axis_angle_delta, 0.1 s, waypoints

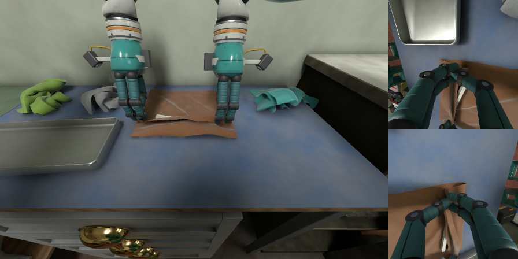R 442 -66 851, -34 0 -94, -94 -1 34, 0, tips 0 -14 143, 12 -3 144, -12 -3 144. L 451 129 854, -33 0 -94, 94 0 -33, 0, tips 0 4 143, 12 2 145, -12 4 143. Base. Head 0 43. Camera 191 0 1049, 73 0 -68, 0 -100 0

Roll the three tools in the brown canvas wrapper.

right position: 0.0 0.0 0.0; thumb: 0.0 2.0 -1.0; index: 0.0 -1.5 -0.9; middle: 0.0 -1.5 -0.9
left position: 0.0 0.0 0.0; rotation: -0.33 -0.93 0.15 0.9; thumb: 0.0 -1.9 -1.2; index: 0.0 1.7 -1.0; middle: 0.0 1.1 -0.7
base: -0.1 0.0 0.0
head: 0.0 -0.2
